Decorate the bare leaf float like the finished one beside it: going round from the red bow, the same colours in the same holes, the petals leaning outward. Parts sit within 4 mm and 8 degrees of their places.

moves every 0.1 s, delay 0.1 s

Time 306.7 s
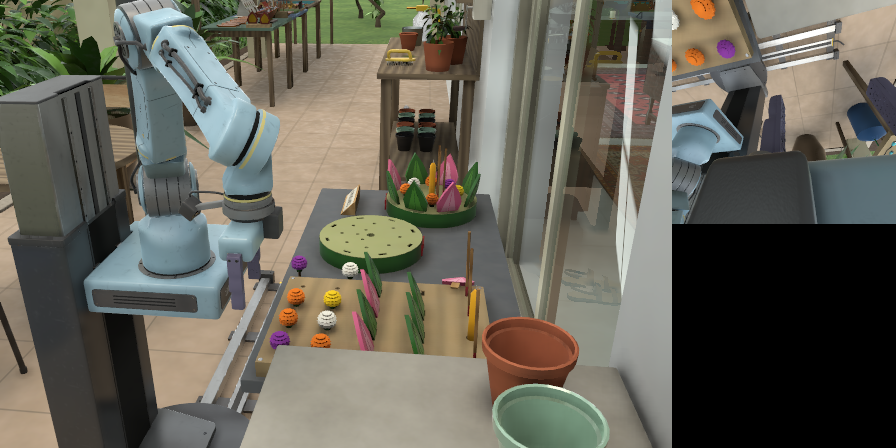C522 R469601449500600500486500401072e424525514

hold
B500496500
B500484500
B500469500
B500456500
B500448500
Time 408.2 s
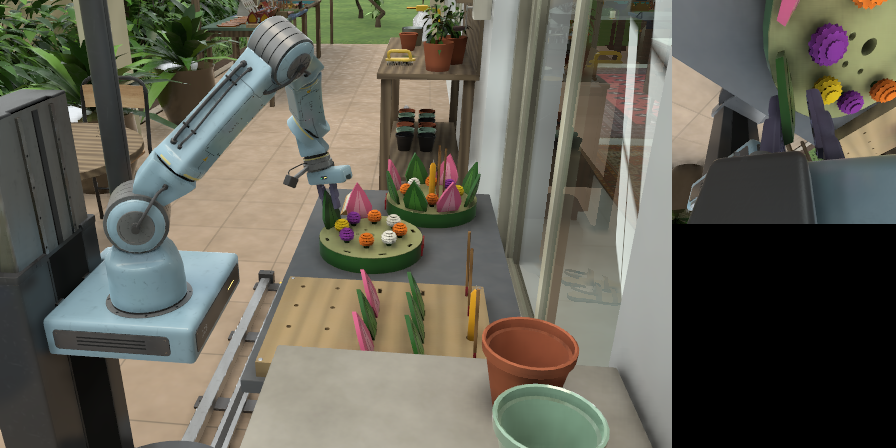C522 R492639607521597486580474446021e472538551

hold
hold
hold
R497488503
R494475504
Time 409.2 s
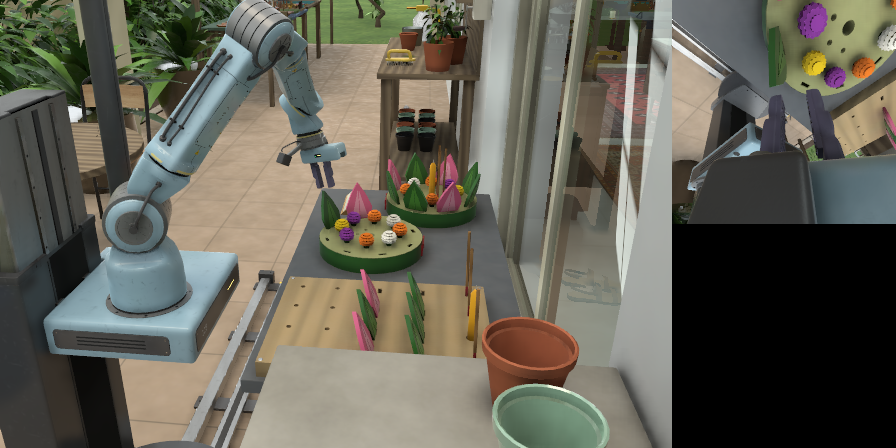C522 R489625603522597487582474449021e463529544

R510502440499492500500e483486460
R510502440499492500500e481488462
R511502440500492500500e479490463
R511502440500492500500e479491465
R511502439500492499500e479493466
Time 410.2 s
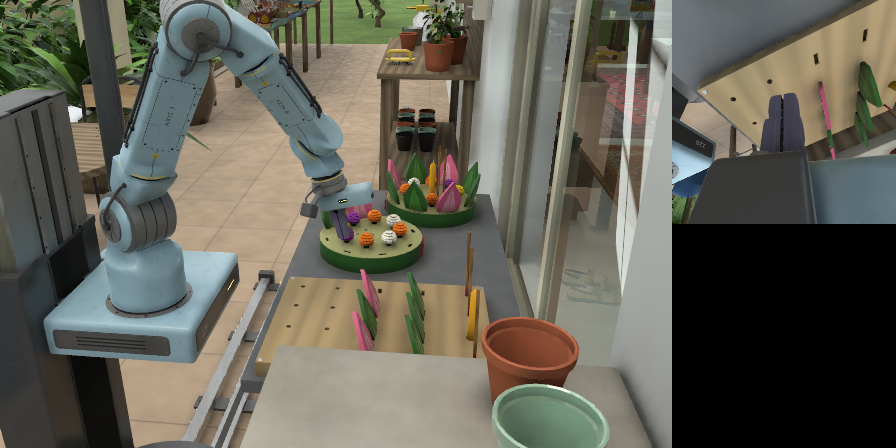C522 R502627537526596494593473476005e443520504

R510502446500493499500e488509464
R507506462500495500500e495509474
R504509479500497500500e501507485
R502506491
hold
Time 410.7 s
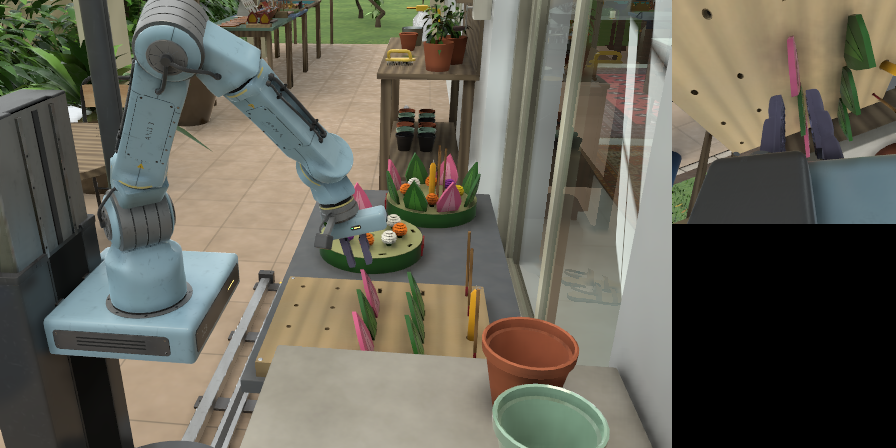C522 R506629513527596497595473486020e439524487

hold
hold
R503510501499500500500
R506519500
R508520500
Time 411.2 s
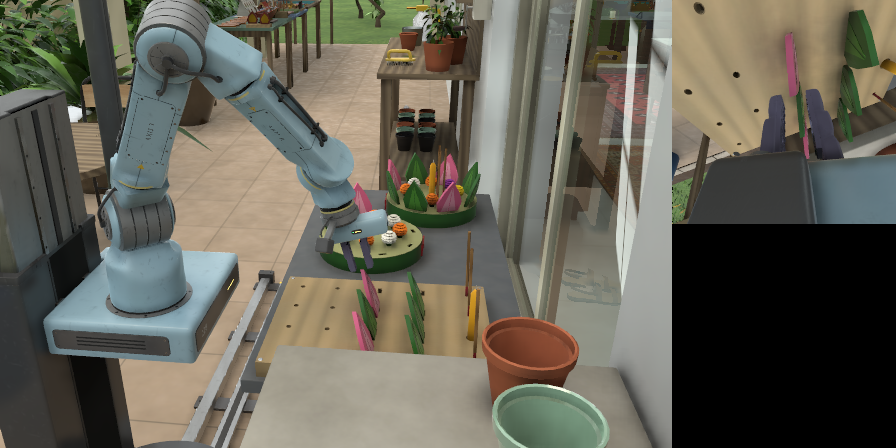C522 R506631512527596496595473486020e441525487

R508516499
R510513499
R510512498
R505507499
R502502500
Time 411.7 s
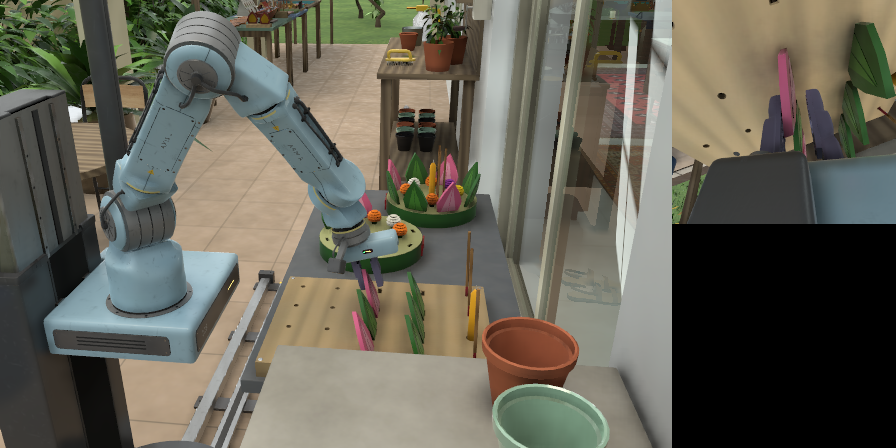C522 R511640512527596496595473487020e450530486

hold
hold
R500500500500500500488
hold
hold
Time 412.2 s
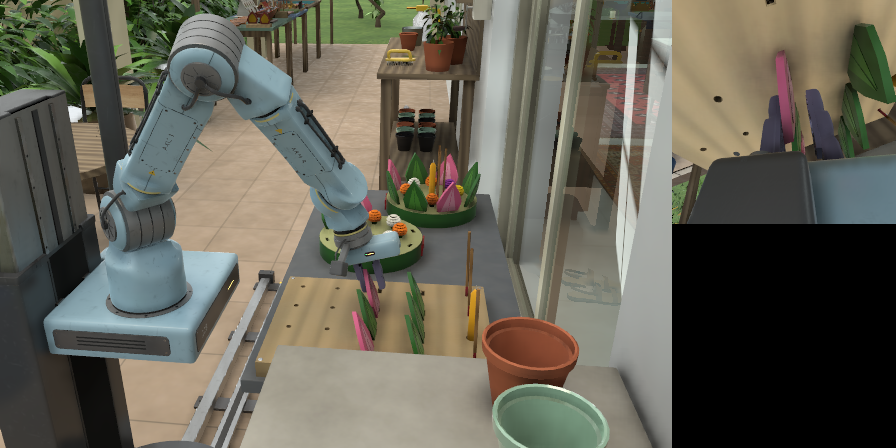C522 R512641512527596496595473487020e451531486

hold
R500498500
R500491500
R500483500
R500481500
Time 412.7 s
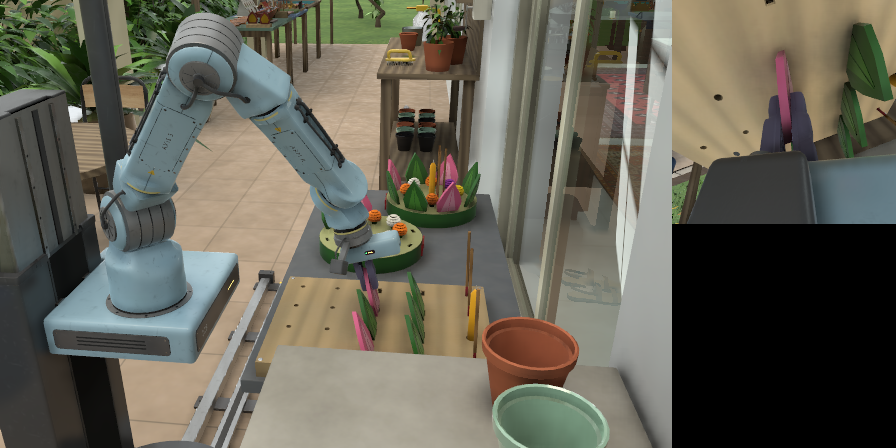C522 R512639512527596496595473487007e450530486

R500483500
R500490500
hold
R500500500
hold
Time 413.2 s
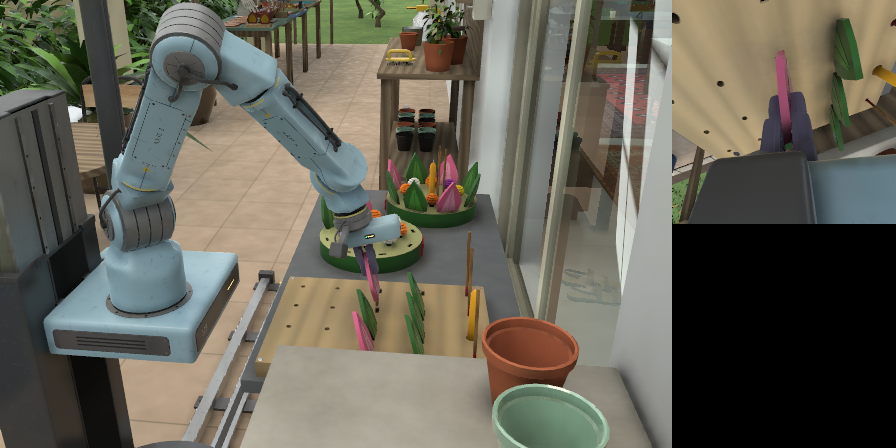C522 R512632512527596496595473487007e445527487

R499499502500499500500
R498494511500493500500
R495490523500486500500e495498500
R491491542500475500500e500500501
R488495560500465500500e509503502
